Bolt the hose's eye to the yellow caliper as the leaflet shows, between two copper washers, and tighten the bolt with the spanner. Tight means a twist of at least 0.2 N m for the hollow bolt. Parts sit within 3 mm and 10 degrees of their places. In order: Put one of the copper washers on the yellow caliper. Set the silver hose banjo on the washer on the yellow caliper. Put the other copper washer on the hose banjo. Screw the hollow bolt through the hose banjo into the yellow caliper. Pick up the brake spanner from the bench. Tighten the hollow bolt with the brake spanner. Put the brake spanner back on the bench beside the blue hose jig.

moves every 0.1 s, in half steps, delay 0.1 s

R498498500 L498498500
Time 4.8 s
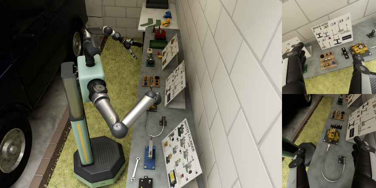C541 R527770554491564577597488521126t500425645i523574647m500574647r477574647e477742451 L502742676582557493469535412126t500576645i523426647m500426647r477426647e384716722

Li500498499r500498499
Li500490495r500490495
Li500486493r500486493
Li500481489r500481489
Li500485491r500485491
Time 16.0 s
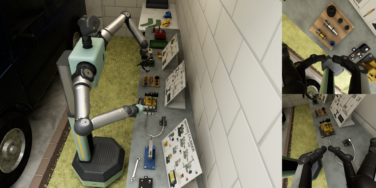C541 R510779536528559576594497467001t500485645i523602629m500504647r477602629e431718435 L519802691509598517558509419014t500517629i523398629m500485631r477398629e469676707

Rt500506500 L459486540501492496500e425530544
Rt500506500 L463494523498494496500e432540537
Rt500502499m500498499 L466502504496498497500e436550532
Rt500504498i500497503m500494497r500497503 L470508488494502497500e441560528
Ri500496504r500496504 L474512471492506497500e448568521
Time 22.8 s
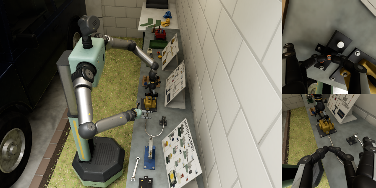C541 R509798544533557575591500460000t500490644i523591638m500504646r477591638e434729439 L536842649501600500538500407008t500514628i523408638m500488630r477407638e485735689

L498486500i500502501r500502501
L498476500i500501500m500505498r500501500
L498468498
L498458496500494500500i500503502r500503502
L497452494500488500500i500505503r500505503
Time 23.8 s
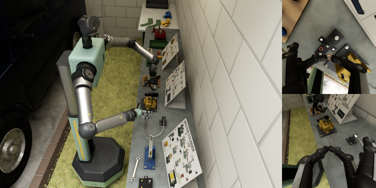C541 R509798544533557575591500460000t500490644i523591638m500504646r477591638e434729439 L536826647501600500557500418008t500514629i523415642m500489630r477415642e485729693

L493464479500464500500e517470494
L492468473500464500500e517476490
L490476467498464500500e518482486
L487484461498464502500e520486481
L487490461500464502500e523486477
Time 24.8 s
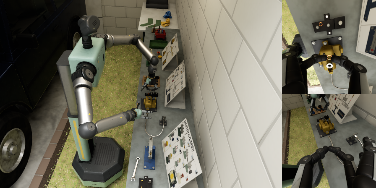C541 R509798544533557575591500460000t500490644i523591638m500504646r477591638e434729439 L532816629501600500596500472008t500514629i523417643m500489630r477417643e494718686

L491498475500478500500
L494500483500484500500
L495500489500488500500e510496485
L494500481e515488478
L492502469e517490474
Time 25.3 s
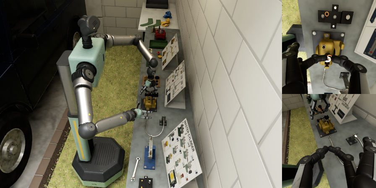C541 R509798544533557575591500460000t500490644i523591638m500504646r477591638e434729439 L530816622501600501600499492008t500514629i523417643m500489630r477417643e497717681

L494502467500500500500
L494502472
L495502480
L496502486
L497502492
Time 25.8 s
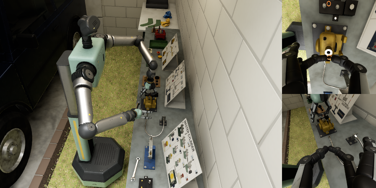C541 R509798544533557575591500460000t500490644i523591638m500504646r477591638e434729439 L529817615500600501600500493008t500514629i523417643m500489630r477417643e501716675

hold
L498498502
hold
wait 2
L496512502
L497522504
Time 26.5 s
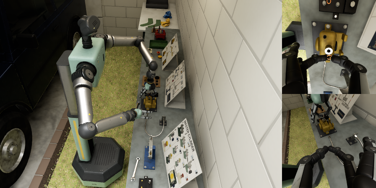C541 R509798544533557575591500460000t500490644i523591638m500504646r477591638e434729439 L529817614500600500600500493008t500514629i523417643m500489630r477417643e501717675

L497524504
L497518504
L496514502
L498508502
hold
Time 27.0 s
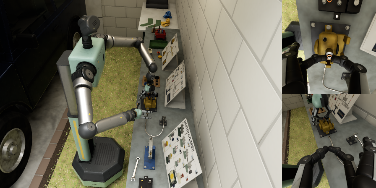C541 R509798544533557575591500460000t500490644i523591638m500504646r477591638e434729439 L529823614500600501600500493008t500514629i523417643m500489630r477417643e501720674

Lt500496498i500501500m500504499r500501500
hold
hold
Lt500498499m500502499
Lt500501500m500500499
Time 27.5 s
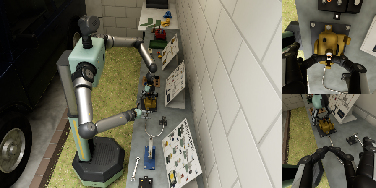C541 R509798544533557575591500460000t500490644i523591638m500504646r477591638e434729439 L529823615500600500600500493007t500513629i523418643m500488631r477418643e501720674

hold
Lt500502500m500499499
Lt500502500
Lt500502500m500498500
Li500492496m500497500r500492496
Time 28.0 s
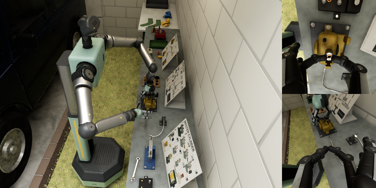C541 R509798544533557575591500460000t500490644i523591638m500504646r477591638e434729439 L529823615500600500600500493010t500515629i523418643m500488630r477418643e501720674

Li500488493r500488493
Li500487491m500499500r500487491
Li500488491r500488491
Li500491493r500491493
hold
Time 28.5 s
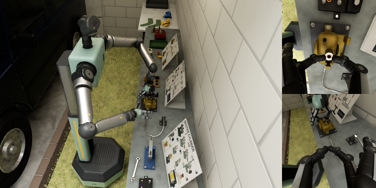C541 R509798544533557575591500460000t500490644i523591638m500504646r477591638e434729439 L529823615500600500600500493013t500516629i523404634m500485630r477404634e501720674

Li500497498r500497498
L496494501t500503500m500498500
L496482501
L497470494
L496464482
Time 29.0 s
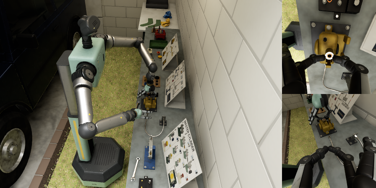C541 R509798544533557575591500460000t500490644i523591638m500504646r477591638e434729439 L529822614501600501600500493016t500518629i523397629m500484630r477397629e501719675

L488468457502504504500e525474457
L484480425507508507500e541468410
L484490405511512509500e543468380
L481496400511514509500e535470366
L483502413509512507500e521476382
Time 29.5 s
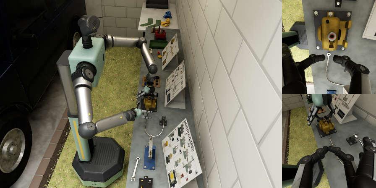C541 R509797544533557575591500460000t500490644i523591638m500504646r477591638e434729439 L527816600497600505599504488018t500519629i523398629m500483630r477398629e508712659

L486510437507508505500e509494410
L491532463504504503500
L493566477500502502500
L496580486
L497574494
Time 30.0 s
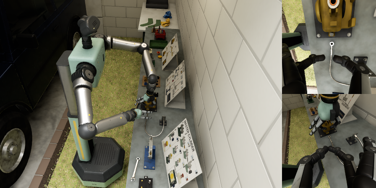C541 R509798544533557575591500460000t500490644i523591638m500504646r477591638e434729439 L524823584492599511598510482018t500519629i523398629m500483630r477398629e511714636

L500556500
L498540500
L496528502
L498520502
L499512504
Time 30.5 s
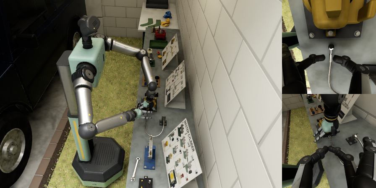C541 R509798544533557575591500460000t500490644i523591638m500504646r477591638e434729439 L524838582492599511598510481018t500519629i523398629m500483630r477398629e508723631

L498504502
hold
hold
hold
L498512502500498500500
L500524502500494500500
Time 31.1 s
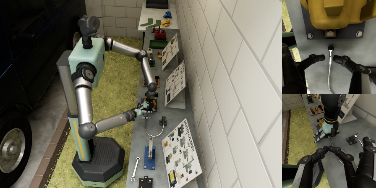C541 R509798544533557575591500460000t500490644i523591638m500504646r477591638e434729439 L524840583492599510598509481018t500519629i523398629m500483630r477398629e508725631

L498526502500494500500
L498520502500496500500
L498516502
L498512502500498498500
L498504502500498498500
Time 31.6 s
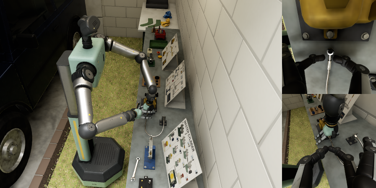C541 R509798544533557575591500460000t500490644i523591638m500504646r477591638e434729439 L524846583492599510598510485018t500519629i523398629m500483630r477398629e506729629

L498500502
hold
Lt500500501
Lt500498501m500501500
Lt500495500m500505500
Lt500495500
Lm500505500
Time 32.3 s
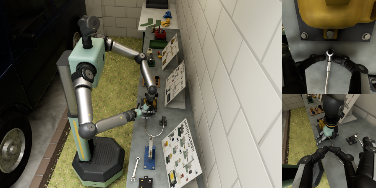C541 R509798544533557575591500460000t500490644i523591638m500504646r477591638e434729439 L524847583492599510599509486013t500516628i523398629m500486630r477398629e506729629

Lt500497500m500505500
Lt500497500m500505500
Lt500497500m500505500
Lt500501500m500502500
Lt500499499m500504497
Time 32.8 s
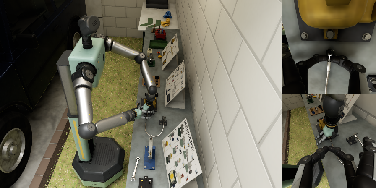C541 R509798544533557575591500460000t500490644i523591638m500504646r477591638e434729439 L524847583492599510599509486003t500512629i523398629m500492631r477398629e506729628

Lt500496497i500504503m500508494r500504503
Lt500493496i500507506m500511493r500507506
Lt500494497i500506505m500508495r500506505
Lt500494497i500506505m500509495r500506505
Li500506505m500510495r500506505
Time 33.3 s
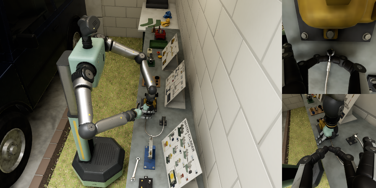C541 R509798544533557575591500460000t500490644i523591638m500504646r477591638e434729439 L524847583492599510599509486001t500512628i523404635m500493629r477404635e506729628

Lt500493497i500506505r500506505
hold
hold
L498490502
L498480502
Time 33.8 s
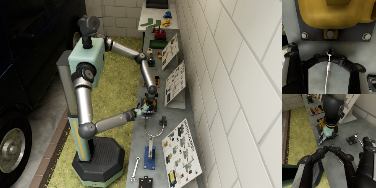C541 R509798544533557575591500460000t500490644i523591638m500504646r477591638e434729439 L524846583492599510599509486001t500511628i523412641m500493630r477410639e506729628

L498468502
L496458502t500493496i500499499m500512493
L496440502498498498500
L499424504495496495500
L499410510493494493500
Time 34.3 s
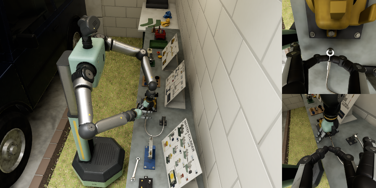C541 R509798544533557575591500460000t500490644i523591638m500504646r477591638e434729439 L524835583493599509599508487000t500511629i523415643m500493630r477412641e508724633

L499406522493494491500
L507426552491494491500
R499498504 L512454577491494491500
R504502516500498500500 L513480583493494493500
R511504527500494500500 L511494569495496495500
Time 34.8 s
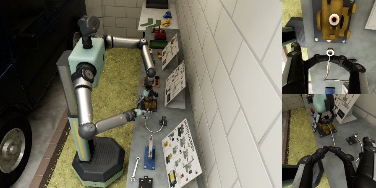C541 R509798544533557575592500460000t500490644i523591638m500504646r477591638e434730439 L526817595502600502600498492000t500511629i523416643m500493630r477412641e509711654

R517508538500492500500 L507502554
R522510550500490500500e554532531 L506504546498500498500
R529514569500486500500e568538542 L505504536
R537516582502482500500e580546556 L500502530
R538518590502480500500e583546566 L499502522
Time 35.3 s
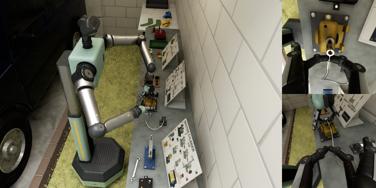C541 R515801558525556579595500469000t500490644i523591638m500504646r477591638e446737446 L529818607504600500600496493000t500511629i523416643m500493630r477412641e505710668

R538518592500482498500e582538572 L500502516
R538518590500482498500
R537518584502482500500
R531514569502486500500 L496498501
R521510554500490498500
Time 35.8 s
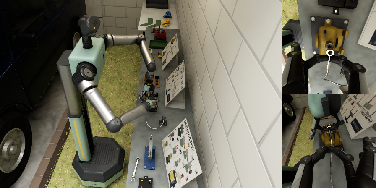C541 R526806582511554583599501487000t500490644i523591638m500504646r477591638e466747466 L529818610504600500600496493000t500511629i523416643m500493630r477412641e504710671

R515506538500492498500
R509504527500494500500
R506502519500496500500
R504502514
R501500508
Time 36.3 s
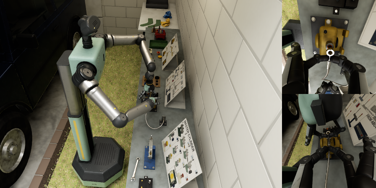C541 R529808591506554584600500493000t500490644i523591638m500504646r477591638e474749476 L529818610504600500600496493000t500511629i523416643m500493630r477412641e504710671

hold
R498498500
hold
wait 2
R496504519 L498506500
R495508537 L498512500
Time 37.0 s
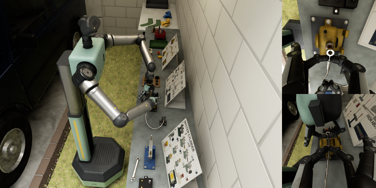C541 R530808592506554584600500493000t500490644i523591638m500504646r477591638e475749477 L529818610504600500600496493000t500511629i523416643m500493630r477412641e504710671

R493512543e516506532 L498512500
R495514537 L498508500
R495514525m500496499 L498504500
R494512517
R497512506
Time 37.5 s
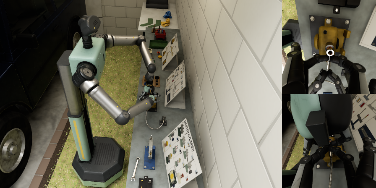C541 R529812601506554584600500493000t500490644i523591638m500504646r477591638e477752484 L529821610504600500600496493000t500511629i523416643m500493630r477412641e504712670

R496510502
hold
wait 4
R498500498
hold
R498498498
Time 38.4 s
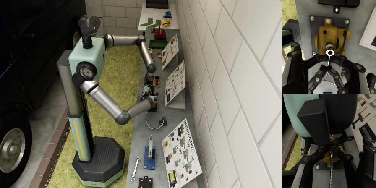C541 R528814602506554584600500493000t500490644i523591638m500504646r477591638e477753486 L529821610504600500600496493000t500511629i523416643m500493630r477412641e504712670

hold
Rm500497498
hold
R498504498
R498508498
R496510501
R496510501
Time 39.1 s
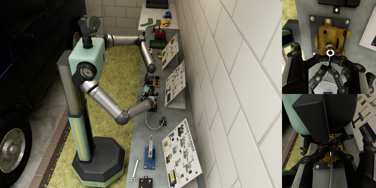C541 R529815602506554584600500493000t500490644i523591638m500504646r477591638e477753486 L529821610504600500600496493000t500511629i523416643m500493631r477412641e504712670

R496510501m500497499
hold
hold
R498502498
R498504498t500502499
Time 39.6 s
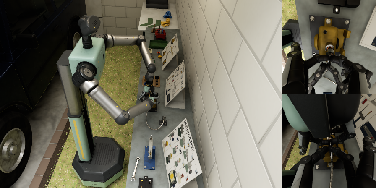C541 R528817602506554584600500493000t500490644i523591638m500504645r477591638e477754486 L529821610504600500600496493001t500512629i523416643m500493631r477412641e504712670

R500506500
hold
Rt500502499m500499500
hold
hold
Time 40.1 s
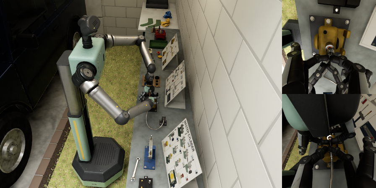C541 R528817602506554584600500493000t500489644i523591638m500503645r477591638e477754487 L529821610504600500600496493001t500512629i523416643m500493631r477412641e504712670

Lt500496497i500498499m500506496r500499500
R498506498t500502499 Lt500500499i500499500m500501500
Rm500501500 Lt500501500m500499500
Rm500501500 Lt500501500r500500501
Rm500499500 Lt500503501i500495497m500495500r500496498
